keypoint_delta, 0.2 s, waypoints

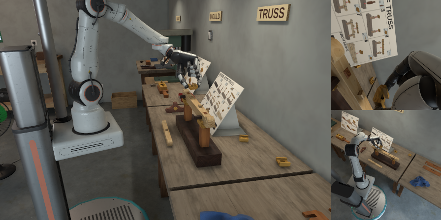R 130 306 1152, 12 70 -70, 99 -1 15, 22, tips 22 37 176, 22 96 178, 9 64 89, -14 61 79, -31 59 72. Base. Camera 592, -1 36 93, 100 2 0

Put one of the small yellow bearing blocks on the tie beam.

R500517500515502503485502499t501514497i502487497m500499500r500500500l501500500 B500500500
